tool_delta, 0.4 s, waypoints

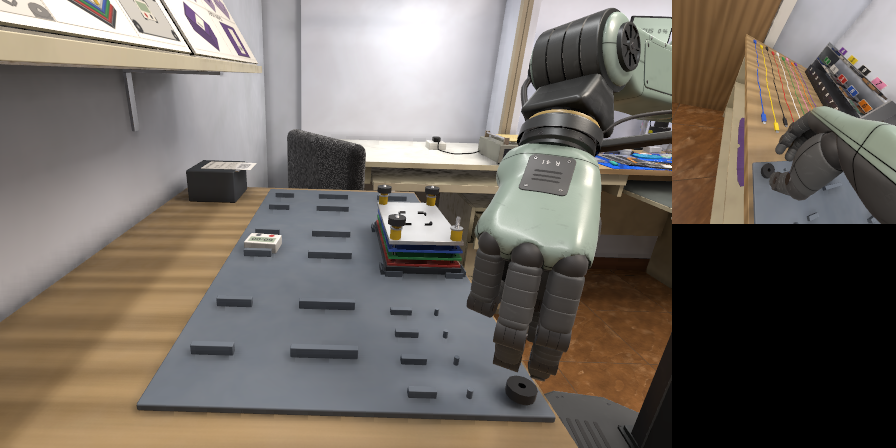R 176 209 279, 0 100 0, -57 0 -82, 30, tips 19 32 149, 31 80 150, 8 80 150, -13 49 80. Base. Camera 281, 1 36 93, 100 -3 0

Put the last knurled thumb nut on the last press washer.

R501501544500500499501t500500500i500499501r500500499 B500500500
